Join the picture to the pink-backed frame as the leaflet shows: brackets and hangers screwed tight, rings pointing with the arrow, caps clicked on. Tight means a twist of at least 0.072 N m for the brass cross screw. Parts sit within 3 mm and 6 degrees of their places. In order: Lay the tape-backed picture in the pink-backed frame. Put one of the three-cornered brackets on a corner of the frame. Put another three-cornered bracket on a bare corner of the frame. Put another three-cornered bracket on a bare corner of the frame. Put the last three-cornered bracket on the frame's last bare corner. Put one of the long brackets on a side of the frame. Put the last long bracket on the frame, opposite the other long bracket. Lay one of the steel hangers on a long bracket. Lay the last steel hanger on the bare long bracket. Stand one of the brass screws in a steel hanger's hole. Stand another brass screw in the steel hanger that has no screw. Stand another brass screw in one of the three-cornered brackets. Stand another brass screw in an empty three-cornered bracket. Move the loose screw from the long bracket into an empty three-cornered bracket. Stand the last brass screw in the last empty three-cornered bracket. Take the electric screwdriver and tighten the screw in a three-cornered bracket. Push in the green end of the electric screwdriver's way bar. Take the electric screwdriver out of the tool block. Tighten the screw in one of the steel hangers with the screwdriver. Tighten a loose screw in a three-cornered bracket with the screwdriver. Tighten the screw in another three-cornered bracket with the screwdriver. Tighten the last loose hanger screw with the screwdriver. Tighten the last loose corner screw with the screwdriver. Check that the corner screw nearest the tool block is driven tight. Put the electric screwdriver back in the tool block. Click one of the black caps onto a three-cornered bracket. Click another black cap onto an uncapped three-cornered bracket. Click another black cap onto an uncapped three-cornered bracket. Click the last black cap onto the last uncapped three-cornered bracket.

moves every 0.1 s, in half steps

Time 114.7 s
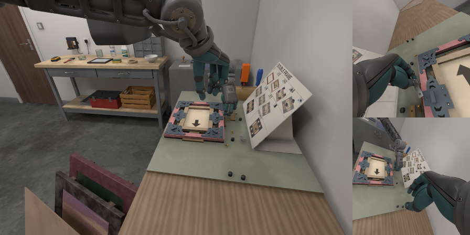C531 R519550362499600501573500569025t515527625i524567626m506567625r490540566e416483340 L554615446499600505493495600000t515458624i524447625m506448625r490458556e526547551

L434502518502534501500e500492524
L437512518501532503500
L448518516501528503500
L463524511499520502500
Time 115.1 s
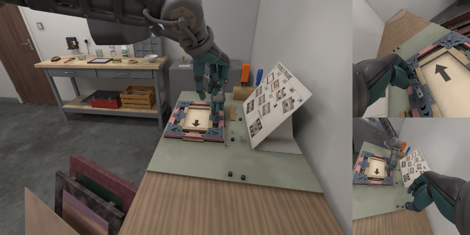C531 R519550362499600501573500569025t515527625i524567626m506567625r490540566e416483340 L541617450500600505516495599000t515458624i524447625m506448625r490458556e526547555

L479520505500510500500
hold
L498502499
L500500500
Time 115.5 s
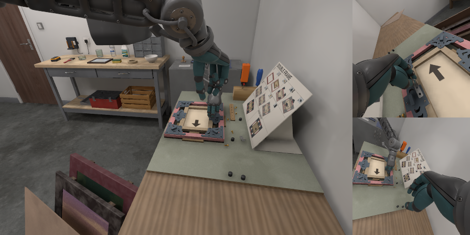C531 R519550362499600501573500569025t515527625i524567626m506567625r490540566e416483340 L538619451500600505520495598000t515458624i524447625m506448625r490458556e525548555

hold
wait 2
L501502498499502502500
L501504498501504503500
L501506498501506503500
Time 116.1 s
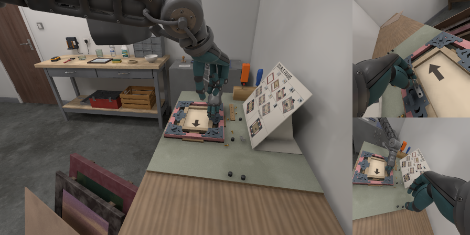C531 R519550362499600501573500569025t515527625i524567626m506567625r490540566e416483340 L538620450499600505522495597000t515458624i524447625m506448625r490458556e525548555

L500508500501508506500
L500508500501508506500i498506498m500504498r500499500
L500508500501508506500
L500510500501506503500
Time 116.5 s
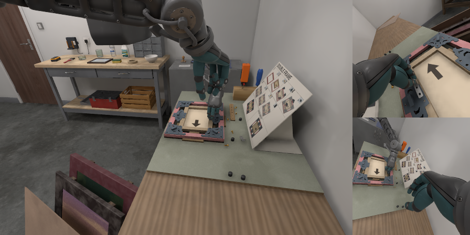C531 R519550362499600501573500569025t515527625i524567626m506567625r490540566e416483340 L538622450496600506528495596000t515458624i523447625m506447625r490457556e526548552

L500512500501504503500
L498510499
L500508500
hold
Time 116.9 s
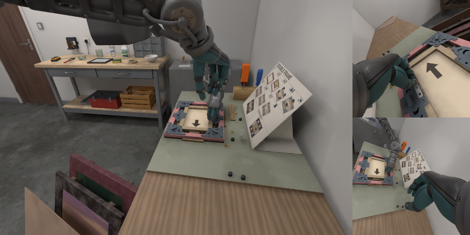C531 R519550362499600501573500569025t515527625i524567626m506567625r490540566e416483340 L538624450495600506529496596000t515458624i523447626m506447625r490457556e525548551

L500502500
hold
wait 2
Lt501495498i500503499m500502499
Lt500501500i500501500m500501500
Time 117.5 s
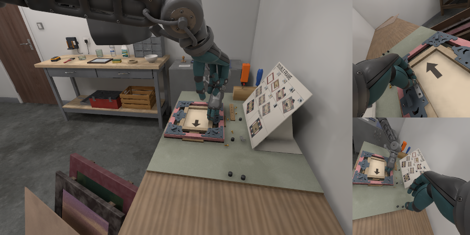C531 R519550362499600501573500569025t515527625i524567626m506567625r490540566e416483340 L538624450495600506529495596000t515459624i523447626m506447625r490457556e525548551

Lt500502500i500498500m500498500
Lt500504500i500496500m500496500
Lt500510500i500488501m500489500r500501502
Lt500511500i500490500m500490500r500501505
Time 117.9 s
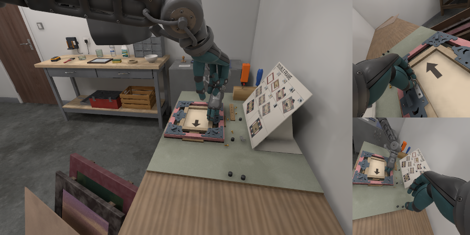C531 R519550362499600501573500569025t515527625i524567626m506567625r490540566e416483340 L538624450495600506529496596007t515464624i523442626m506442625r490457556e525548551

Lt500508500r500501505
Lt500503500r500501506
Lr500501505
Lr500501504
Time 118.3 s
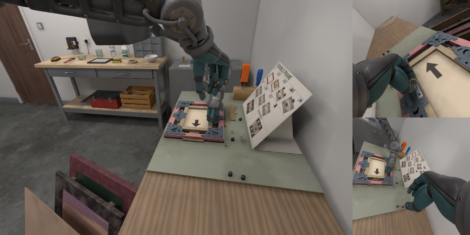C531 R519550362499600501573500569025t515527625i524567626m506567625r490540566e416483340 L538624450495600506529496596021t515471624i523435626m506435625r490459564e525548551

hold
hold
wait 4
L500496500
L500486500
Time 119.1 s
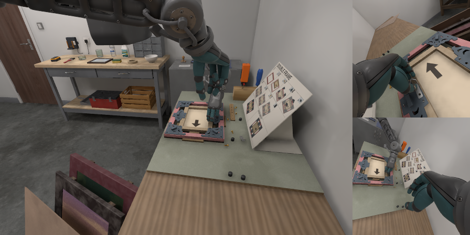C531 R519550362499600501573500569025t515527625i524567626m506567625r490540566e416483340 L538623450495600506529496596021t515471624i523435626m506435625r490460566e525548551

L500474500
L500460500
L500454500
L500452500
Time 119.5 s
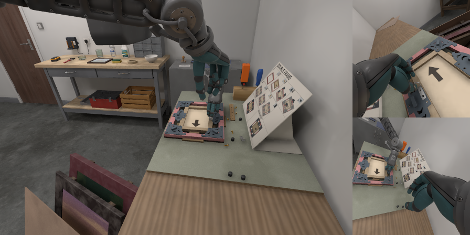C531 R519550362499600501573500569025t515527625i524567626m506567625r490540566e416483340 L538615450495600506529496596021t515471624i523435626m506435625r490460566e527546553

L502462501
L500480500
hold
hold
hold
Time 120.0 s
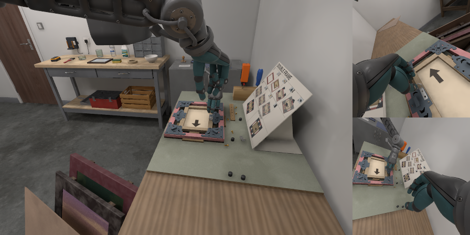C531 R519550362499600501573500569025t515527625i524567626m506567625r490540566e416483340 L538611450495600506529496596021t515471624i523435626m506435625r490460566e528545554

hold
B500495500
B500484499
B500470499
B500462499
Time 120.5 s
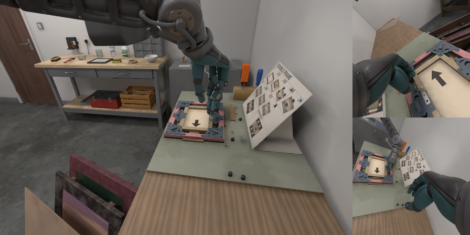C531 R518550357499600501573500569025t515527625i524567626m506567625r490540566e415483334 L537611445495600506529495596021t515471624i523435626m506435625r490460566e527545548

R498498496 B500466499
B500481499
hold
hold
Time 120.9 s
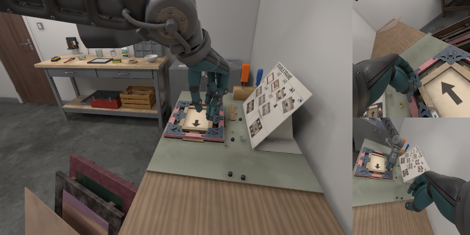C531 R515550346499600501573500568025t515527625i524567626m506567625r490540566e413483325 L535611435495600506529496596021t515471624i523435626m506435625r490460566e525545539

hold
hold
hold
hold
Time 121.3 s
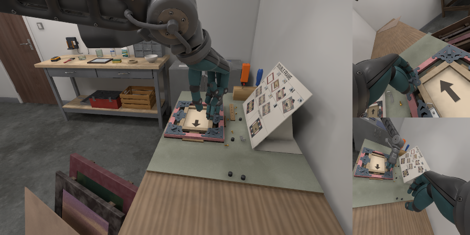C531 R515550347499600501573500568025t515527625i524567626m506567625r490540566e413483325 L535611436495600506529496596021t515471624i523435626m506435625r490460566e525545539

L522490486500496500500
L546482471499490497500
L575484454499482497500
L588494446499478497500
